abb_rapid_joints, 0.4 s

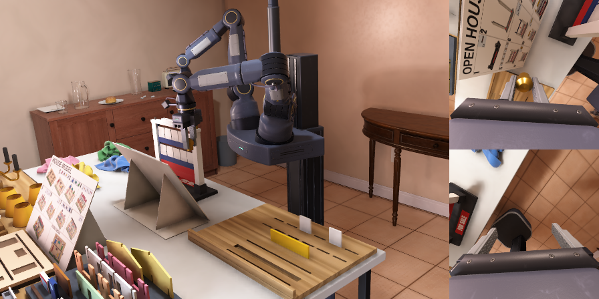R joints 3 -6 -30 120 -24 56 10, 269 -411 298, 0 0 -100, -52 -85 0, 110. L joints 51 43 72 97 120 -84 -21, 462 277 291, 0 0 -100, -82 -57 0, 30. Torso joints 587. Base. Camera 865 1778 737, -32 -90 -29, -93 35 -7
T_ROB_R: MoveAbsJ [3.5,-5.7,-29.8,119.5,-23.7,56.1,10.0], vmax, fine, tool0;
T_ROB_R: g_MoveTo 110.0;
T_ROB_L: MoveAbsJ [50.7,42.8,72.4,97.3,120.1,-83.6,-20.6], vmax, fine, tool0;
T_ROB_L: g_MoveTo 30.1;
Set_torso [586.6];
Set_base [0.0,0.0,0.0];

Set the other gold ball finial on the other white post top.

T_ROB_R: MoveAbsJ [3.5,-5.6,-29.9,119.6,-23.6,55.9,9.8], vmax, fine, tool0;
T_ROB_L: MoveAbsJ [34.6,40.2,66.5,95.4,126.0,-84.0,18.9], vmax, fine, tool0;
T_ROB_L: g_MoveTo 0.8;
Set_torso [587.5];
Set_base [0.2,0.1,0.0];
